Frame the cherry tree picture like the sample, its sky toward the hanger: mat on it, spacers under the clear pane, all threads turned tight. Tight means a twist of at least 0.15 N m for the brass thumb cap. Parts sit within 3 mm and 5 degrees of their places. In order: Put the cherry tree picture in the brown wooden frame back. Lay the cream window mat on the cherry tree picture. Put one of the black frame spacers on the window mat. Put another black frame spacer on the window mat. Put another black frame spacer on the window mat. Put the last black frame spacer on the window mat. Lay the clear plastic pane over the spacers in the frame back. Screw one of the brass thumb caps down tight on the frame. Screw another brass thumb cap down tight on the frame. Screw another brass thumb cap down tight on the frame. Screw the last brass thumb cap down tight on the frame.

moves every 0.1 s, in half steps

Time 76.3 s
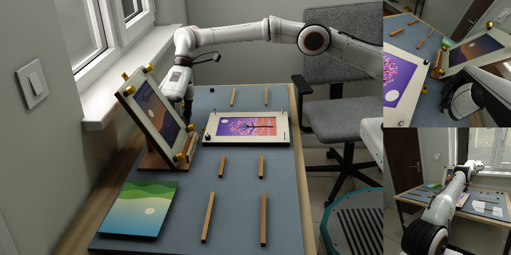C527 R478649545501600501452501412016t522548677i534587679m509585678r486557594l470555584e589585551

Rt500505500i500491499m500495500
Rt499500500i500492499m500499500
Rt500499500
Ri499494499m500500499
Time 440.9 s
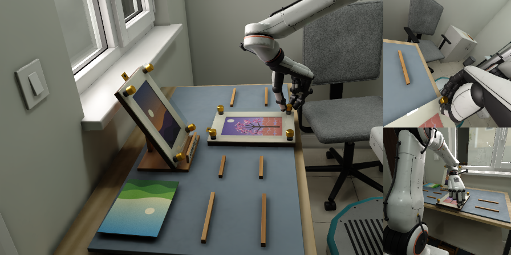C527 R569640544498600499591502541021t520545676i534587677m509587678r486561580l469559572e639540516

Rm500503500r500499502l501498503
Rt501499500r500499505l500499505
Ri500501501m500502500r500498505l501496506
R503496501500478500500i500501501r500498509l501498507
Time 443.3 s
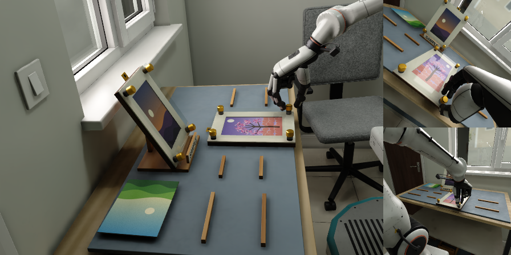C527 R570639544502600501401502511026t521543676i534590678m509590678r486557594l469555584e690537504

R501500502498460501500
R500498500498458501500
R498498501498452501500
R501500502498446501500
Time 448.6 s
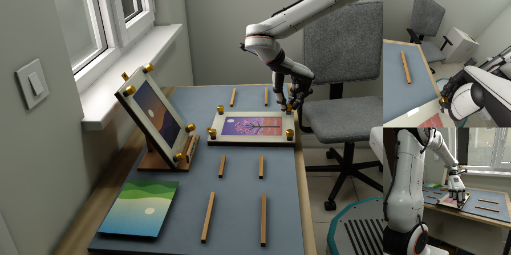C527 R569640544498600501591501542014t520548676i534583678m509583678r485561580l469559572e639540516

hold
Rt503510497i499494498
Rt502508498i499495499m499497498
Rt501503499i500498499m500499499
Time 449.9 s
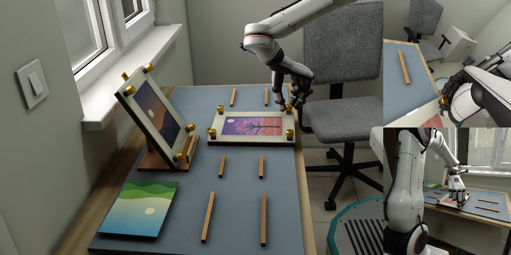C527 R569640544498600499591502541027t521542677i534591678m509590678r485559587l469557578e639540516

R500498500500458500500i500499500r501497505l501499506
R502496499500418500500r500499506
R504494501501400502500r500500503
R504494501501400502500r500501502l500500501
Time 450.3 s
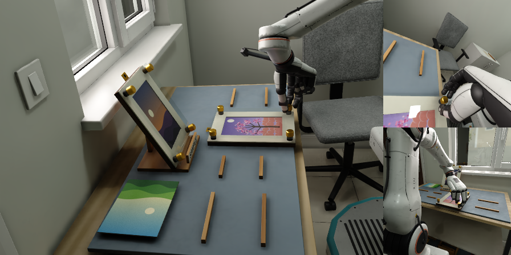C527 R569640544499600498560502580026t521542677i534590678m509590678r486557593l470556584e650536514

R502496499501400502500
R502496499503398501500
R503496501503396501500
R503498501501400502500
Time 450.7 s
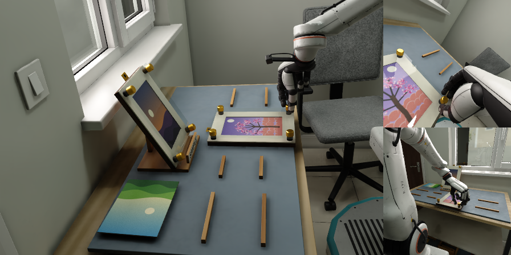C527 R569639544501600498487502599026t521542677i534590678m509590678r486557593l469556584e673534514

R504498501501410502500
R504496501501420504500
R503496501499430504500
R501496502499442503500
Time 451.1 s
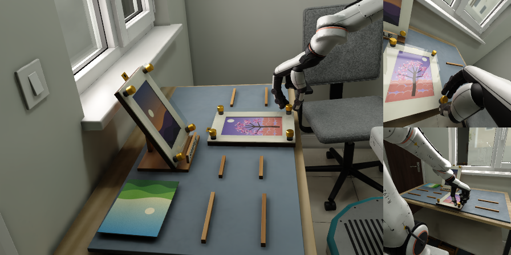C527 R570640543503600499432503573026t521543677i534590678m509590678r486557594l469556584e690537511

R501496502499448503500
R501498502499456503500
R501498504501460504500
R501498502501462502500
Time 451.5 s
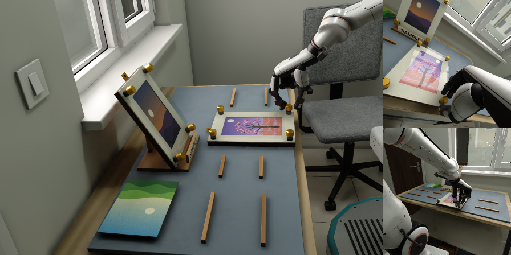C527 R570639543503600500411502545026t521543677i534590678m509590678r486557594l469556584e693538506

R501498502499464503500
R499498503499464503500
R499500503498466501500
R501500502498464501500
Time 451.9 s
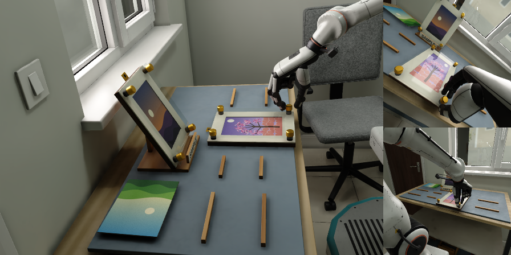C527 R570639544502600500402502519026t521543677i534590678m509590678r486557594l469556584e691538504

R501498502498462501500
R501498502500458500500
R500500500500454500500
R499500503498450501500
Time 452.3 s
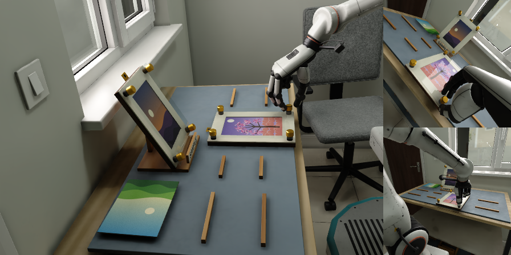C527 R570639544502600501401502487026t521543677i534590678m509590678r486557594l469556584e684536505

R499500503498442501500
R501500502497434499500
R501500502499424498500
R501500502499418498500
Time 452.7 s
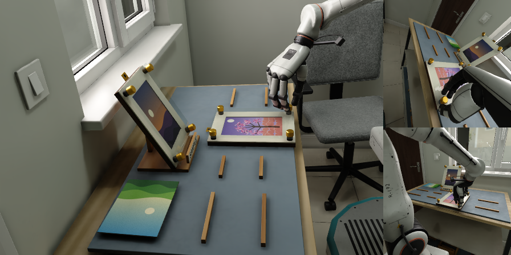C527 R570639544501600502419502441026t521543677i534590678m509590678r486557594l469556584e671534512

R501502502499410498500
R501506502499404496500
R500506500499416496500t500505500i500495500m500496500
R500504500499454496500i500494500m500495500
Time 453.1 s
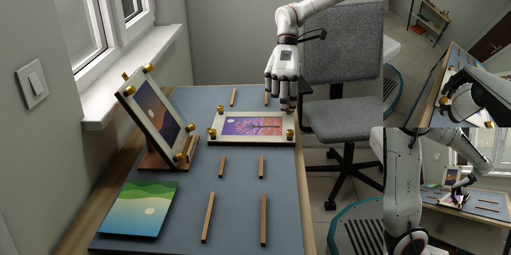C527 R569640544498600502474502404024t521543677i534589678m509589678r486557594l469556584e654536523

R503500501499488496500t500505500i500494500m500495500
R503500501t500502500i500494500m500495500
Rt500500499i500499499m500495500
Rt500504499i499497499m500499500
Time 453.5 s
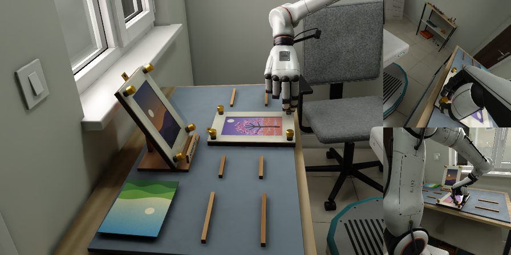C527 R569640544500600502479502402016t521546677i534584679m509584678r486557594l469556584e652537524

Rt501510497i499495498m499498498r499501497l501500497
Rt501512497i499493498m499497497r500500496l501501496
R502498499500516500500t501509498i499495498m500497498r500500496
R502498499500554500500i499494498r500500496l501501496
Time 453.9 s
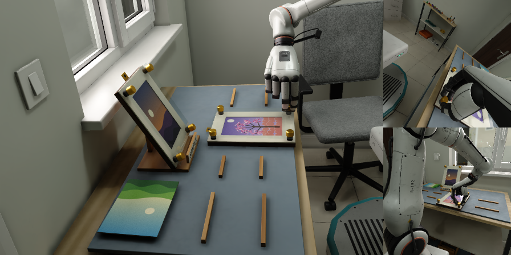C527 R569640544500600502474502403014t521548676i534583678m509584677r486557590l470556581e653536524

R502498499500586500500t501509498m500497499r500500496
R502498499501594502500t502510497i498494498m500496499r500501496l501501497
R502498499501594502500t503512497m500495498r500501496l500501497
R502498499501582502500i498493498r499501496l500501497
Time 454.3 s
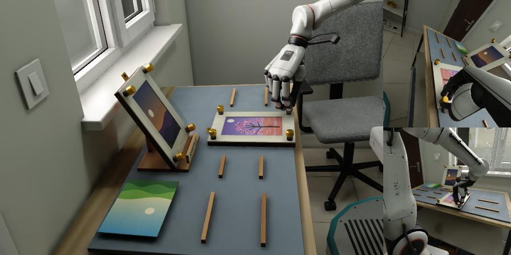C527 R570640544503600501420503439014t520549676i534583678m509584677r486558585l470558577e669534514

R502498499501574504500r499501496l500501497
R502498499501566504500r499501496l500501497
R502498499503558503500
R502498499503550501500r500502498l500501498
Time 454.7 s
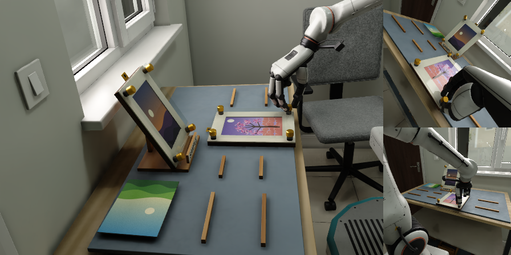C527 R570640544502600499401502486013t521549676i534583678m509584677r486559580l469559573e682536505

R502498499503546501500
R502498499503542501500
R500498500503538501500
R500498500502536499500
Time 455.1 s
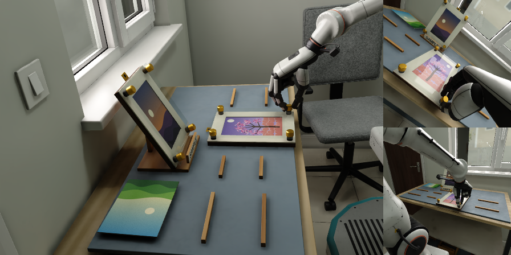C527 R570640544502600499402502518013t521549676i534583678m509584677r486560580l469560572e690537504

R500498500500536500500
R500498500500536500500
R502498499502536499500
R500500500502536499500
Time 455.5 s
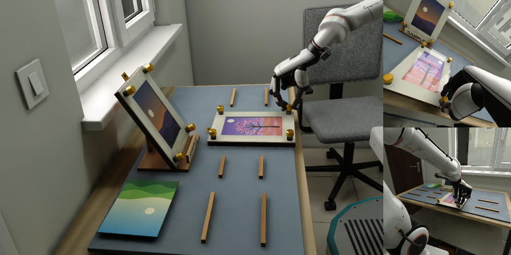C527 R570640544502600499410502544014t521549676i534584678m509584677r486560580l469560572e693538506

R500500500500540500500
R500498500500546500500
R500500500499550498500
R500500500501560497500
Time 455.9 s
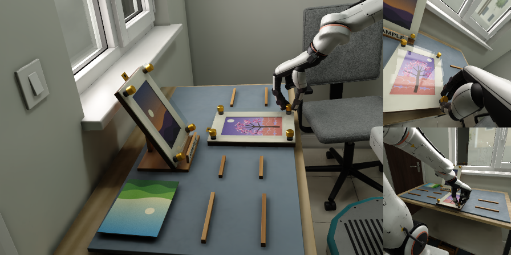C527 R570640544501600498430502571013t521549676i534583678m509584677r486560580l469560572e691537510

R500498500501572497500
R500500500499582498500
R500500500499592498500
R500500500499600498500
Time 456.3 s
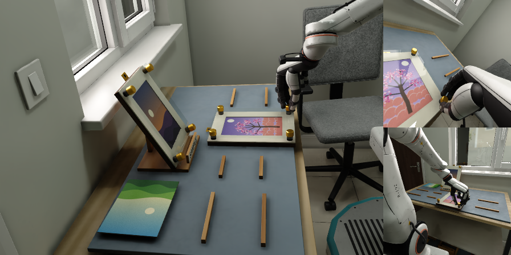C527 R569640543499600498483502599014t521549677i534583678m509584677r486560580l469560572e676535514

R500500500499600498500
R501500502499600496500
R501500502499602496500
R501500502497602497500
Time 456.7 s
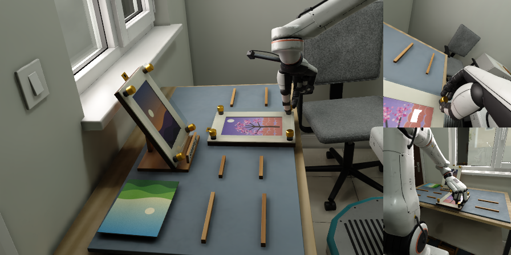C527 R569640544498600500556501583014t521548677i534583678m509583677r486560580l469560572e652536513

R501500502497602497500
R501500502497578497500
R503500501497538499500
hold
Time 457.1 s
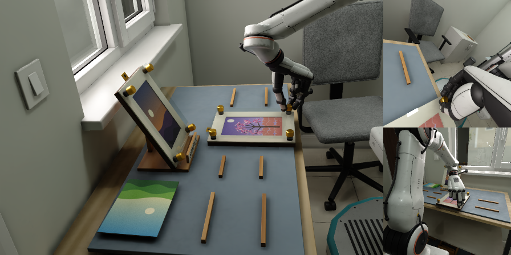C527 R569640544499600500591501541014t521548677i534583678m509583677r486560580l469560572e639540516

hold
Rt502509497i499495498m500497499
Rt501503499i500498499m500499499
R502498499498500501500t500499500i500501500m500501500
Rt500499500i500502500m500502500
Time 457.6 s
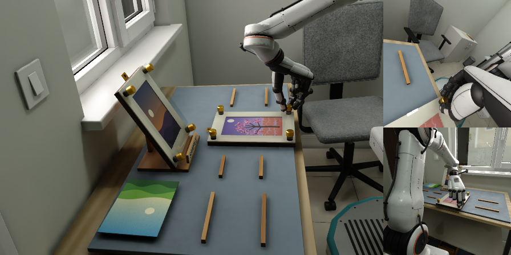C527 R569640544498600500591501541016t521547677i534584678m509584677r486560580l469560572e639540516

Rt500498500i500502500m500502500
Rt500498500i500502500m500503500
Rt500496500i499506500m500505500r500499502l500499502
R503500501m500503501r500496504
Rt501498500i500503500m500502501r500498508l501497507
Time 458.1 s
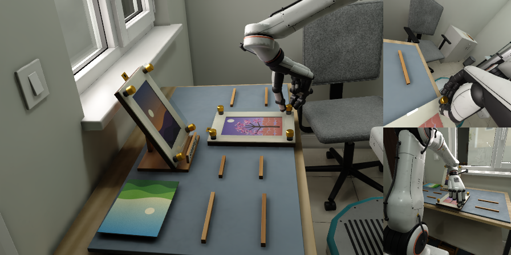C527 R569640544498600500591502541025t521543677i534590678m509589677r486559582l468559574e639540516

Rr500499506l502496506
R500498500500494500500r500500504l501498507
R500496500500458500500r500500503l501499505
R502496499500418500500r500500503l500501504
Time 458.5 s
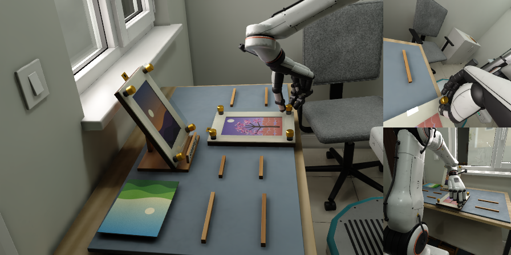C527 R569640544499600499585502553026t522542677i534590678m509590678r486557588l470555582e641539515

R504494501500402500500r500500503l500500503
R504496501501398502500r500500503
R502496499501398502500r500500503
R502496499501398502500
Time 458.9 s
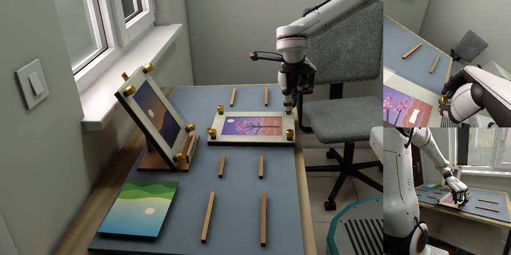C527 R569640544500600498525502597026t521542677i534590678m509590678r486557592l469555584e661535513

R503498501501398502500l501500500
R504498501501398502500
R504496501501410504500
R503496501501420504500
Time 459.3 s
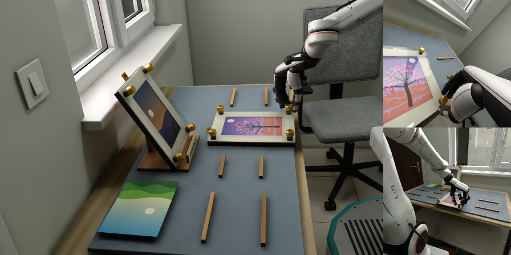C527 R570640543502600498454503589026t522542677i534590678m509590678r486557593l470556585e684536513

R501498502501430504500
R501498502501440504500
R501496502499450503500
R501496502499458503500
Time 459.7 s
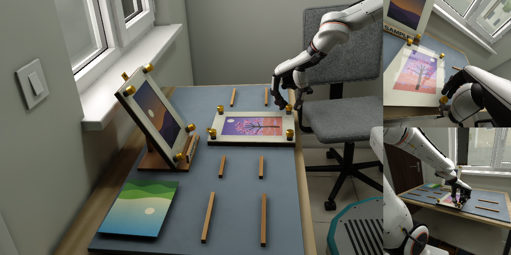C527 R570640543503600499419503558026t522542677i534590678m509590678r486557593l470556585e692538508

R501496502499460503500
R501498502499464503500
R501500504499464503500
R501500504500464500500
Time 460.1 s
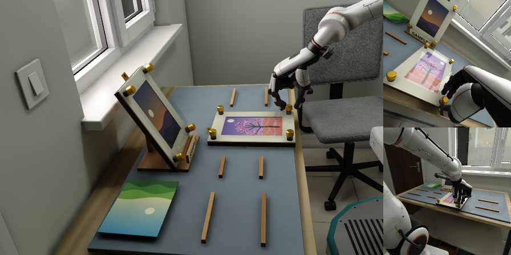C527 R570639543502600500405502532026t522542677i534590678m509590678r486557593l470556585e692538505

R501500502500466500500
R498498501498464501500
R499498503498462501500
R499498503498460501500
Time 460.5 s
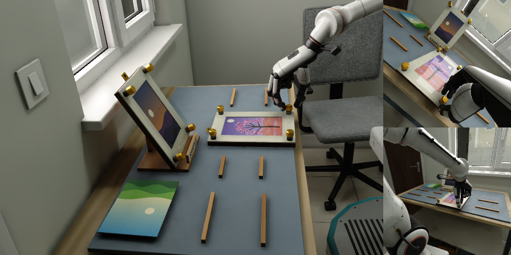C527 R570639544502600501400502505026t522542677i534590678m509590678r486557593l470556585e688537504

R501500502498454501500
R501498502498450501500
R501500502498442501500
R500500500498434501500
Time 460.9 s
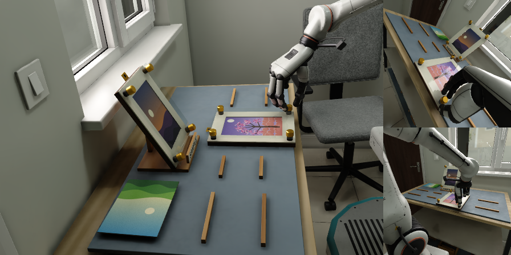C527 R570639544501600501406502466026t522542677i534590678m509590678r486557593l470556585e679535507

R498500501499428498500
R499500503499418498500
R501502502499410496500
R501506502499404496500
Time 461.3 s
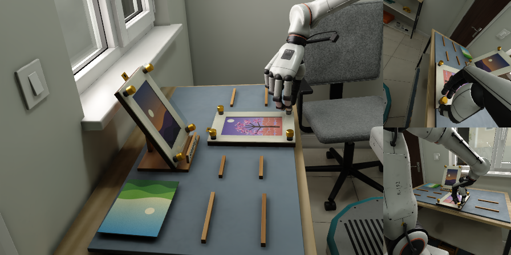C527 R569639544500600503442502418026t522542677i534590678m509590678r486557593l470556585e663535518

R501506502499412496500t500504500i500496500m500496500
R501504502497450497500t500506500i500494500m500495500
Rm500495500
R503500501499498496500t500505500i499494500m500494500
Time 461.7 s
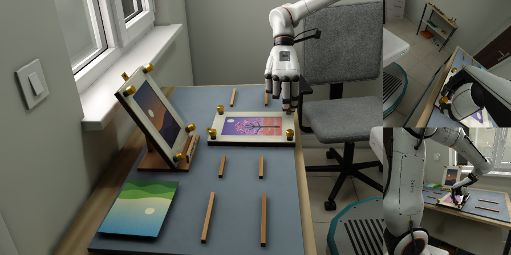C527 R569640544499600502480501402017t522547677i534585678m509585678r486557593l470556585e652537525

Rt499500500i499499500m500498500
Rt500504499i499497499m500498499
Rt501509497i499496498m499497497r500500496l500500497
Rt502514496i499494498m499494497l501500496
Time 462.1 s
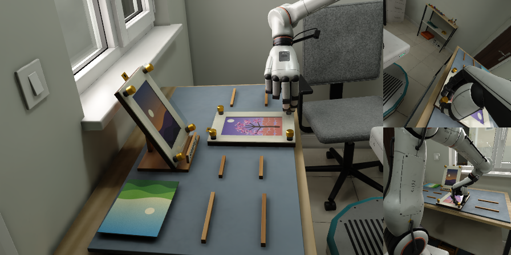C527 R569640544500600501480501402015t521548677i534584678m509584678r486557593l470556584e651537525

R502500499500514500500t501512496i499494498r500500496
R502498499500552500500t501512497i499493498r500500496l501501496
R502498499500584500500r500500496
R502498499501594502500r500501496l501501497
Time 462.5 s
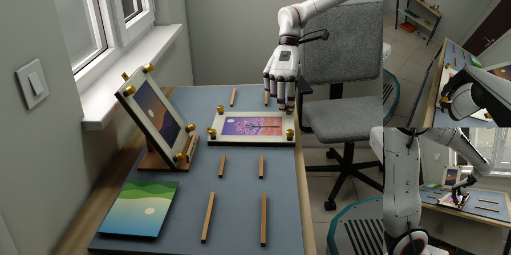C527 R569640544502600501448502415014t521549677i534583678m509583678r486557587l470556579e659535520

R502498499503592503500r500501496l500501497
R502498499503584503500
R502498499501574504500t502512496r499501496l500501497
R502498499501564504500
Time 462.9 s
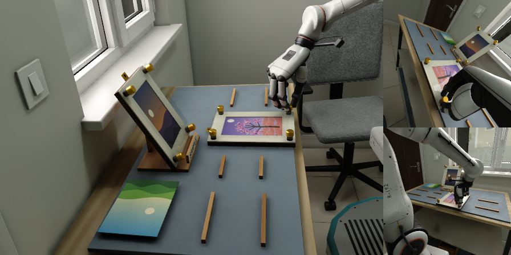C527 R570640544503600500407502463013t521549677i534583678m509584678r486558583l470558575e676535509

R502498499503556501500r499501497l500501497
R502498499503552501500
R502498499503546501500r500502498l500501498
R502500499503542501500
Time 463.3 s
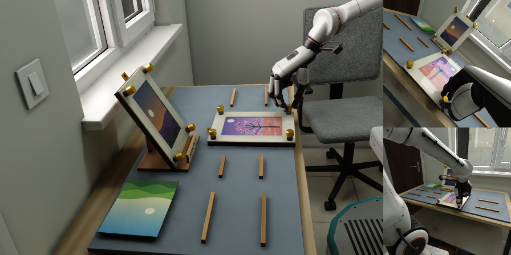C527 R570640544502600499400502502013t521549676i534583678m509584678r486559580l469559572e686537504

R500498500502538499500
R500498500502536499500
R500500500502536499500
R502500499503536501500
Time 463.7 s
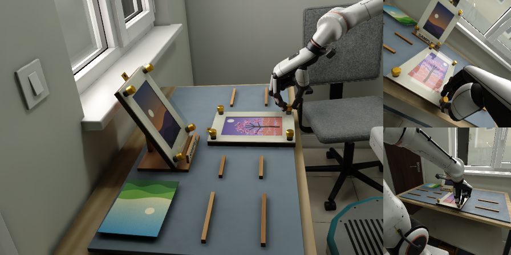C527 R570640544502600499405502530013t521549676i534583678m509584678r486560579l469559572e691538505

R502500499500536500500
R500500500500538500500
R500500500499540498500
R500500500499544498500
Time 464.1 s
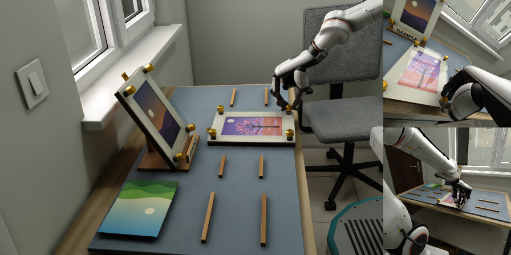C527 R570640544501600498417502555013t521549676i534583678m509584678r486560579l469559572e693538507

R500500500501548497500
R502500499501558497500
R500500500499570498500
R500500500499580498500
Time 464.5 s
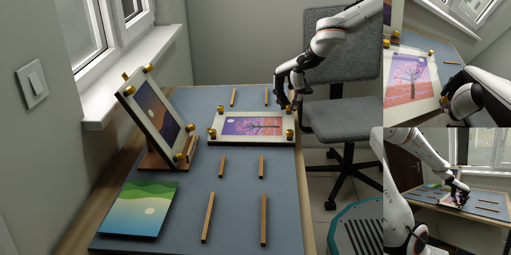C527 R569640543500600498448502585013t521549676i534583678m508584678r486560579l469559572e687536512

R500500500501590497500
R500500500501598497500
R501500502499600496500
R501500502497602497500
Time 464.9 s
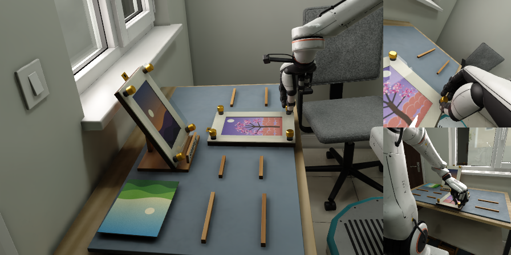C527 R569640544498600499517501599013t521548676i534583678m508583678r486560579l469559572e665534513

R501500502497602497500
R501500502497602497500
R501500502497604497500
R501498502497586499500
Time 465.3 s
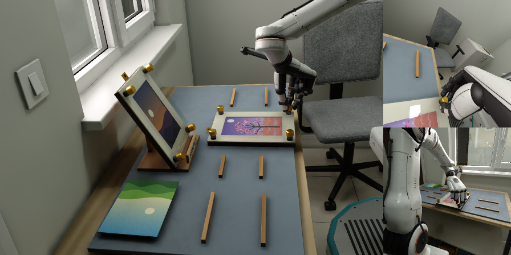C527 R569640544498600500581501559013t521548676i534583678m508583678r486560579l469559572e643538515

R502500499497546499500
hold
hold
Rt503511497i499495498m500496498r499501500
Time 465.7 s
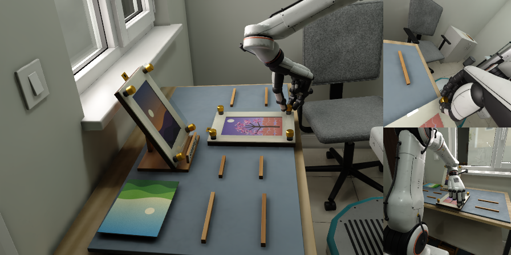C527 R569640544499600501591501541013t521548676i534583678m508583678r486560579l469559572e638540516

Rt501504499i499498499m500498499r500501500
Rt500499500i500501500m500501500r500499500
R503498501i500501500r500499500
Rt500499500i500502500m500502500
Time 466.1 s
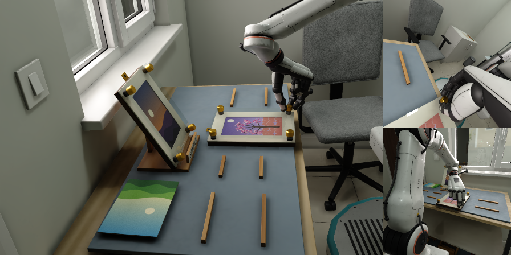C527 R569640544499600500591501541016t521546676i534584678m508584678r486560579l469559572e639540516

Rt500498500i500503500m500503500
Rt500496500i500505500m500504500
hold
Rt500499500i500503500m500503500r500499502l500499502
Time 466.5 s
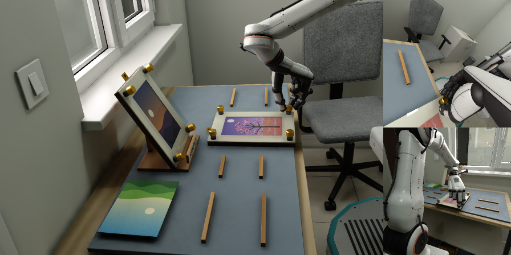C527 R569640544499600500591501541024t520543677i534588678m508588678r486560579l469559572e639540516

Rr500498508l501497507
R502500499500498500500t501500500r500499507l501498505
R502498499500466500500r500499505l501497505
R502496499500424500500r500500503l501499506
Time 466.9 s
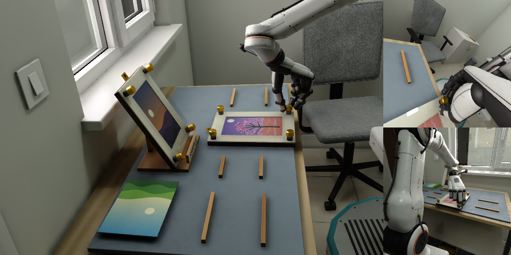C527 R569640544499600499587501550025t521543676i534590678m508590678r486558587l469556578e640539516

R502494499500402500500r500500503
R502496499501398502500r500500503l500501504
R503496501501398502500r500500503l500500502
R504496501501396502500r500500503
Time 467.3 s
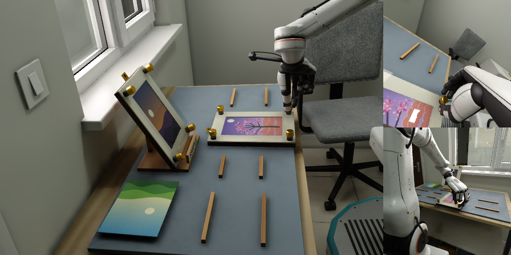C527 R569640544500600498529502596026t521543676i534590678m508590678r486558591l469556584e660535513

R503496501501396502500r500500503
R503498501501400502500
R502498499501406502500
R502496499501418504500
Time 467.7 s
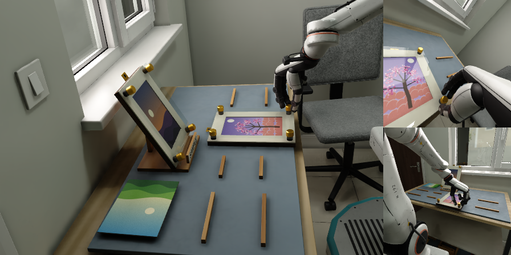C527 R569640543503600498456503590026t521543676i534590678m508590678r486558593l469555584e683535513

R503496501501428504500
R503496501501440504500
R501498502499448503500
R501498502499454503500
